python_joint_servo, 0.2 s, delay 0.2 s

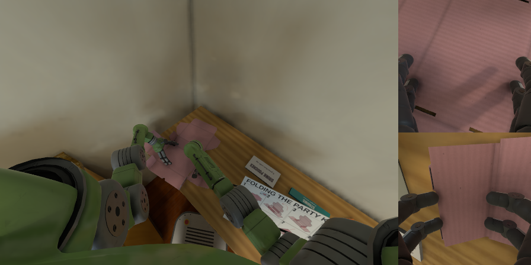R joints -41 -5 60 26 35 -129 18, 375 -6 40, -15 -38 -91, 34 85 -40, 54, tips 19 -37 134, 18 33 132, -18 33 132, -18 -37 133. L joints 28 16 48 1 66 -107 -5, 490 261 26, -3 -63 -78, -100 5 1, 126, tips 18 74 146, 18 -74 146, -18 -74 147, -18 74 147. Torso joints 798. Base. Camera 101 10 837, 59 10 -80, 16 -99 0
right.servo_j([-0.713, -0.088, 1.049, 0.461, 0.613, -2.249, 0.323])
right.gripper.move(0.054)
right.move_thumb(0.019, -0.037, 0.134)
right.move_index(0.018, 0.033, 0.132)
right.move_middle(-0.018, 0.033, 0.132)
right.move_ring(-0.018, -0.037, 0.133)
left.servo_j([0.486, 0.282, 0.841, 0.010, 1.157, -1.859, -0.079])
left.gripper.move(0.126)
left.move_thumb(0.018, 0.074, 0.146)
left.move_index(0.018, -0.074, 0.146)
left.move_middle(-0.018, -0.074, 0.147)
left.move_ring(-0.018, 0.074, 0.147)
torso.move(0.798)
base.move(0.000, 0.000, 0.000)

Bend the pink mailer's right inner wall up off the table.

right.servo_j([-0.702, -0.153, 1.117, 0.536, 0.668, -2.295, 0.342])
right.gripper.move(0.038)
right.move_thumb(0.018, -0.022, 0.127)
right.move_middle(-0.018, 0.034, 0.132)
right.move_ring(-0.018, -0.027, 0.130)
left.servo_j([0.489, 0.278, 0.806, 0.022, 1.164, -1.839, -0.116])
left.move_thumb(0.018, 0.073, 0.147)
left.move_index(0.018, -0.074, 0.147)
left.move_middle(-0.018, -0.046, 0.153)
left.move_ring(-0.018, 0.046, 0.153)
torso.move(0.800)
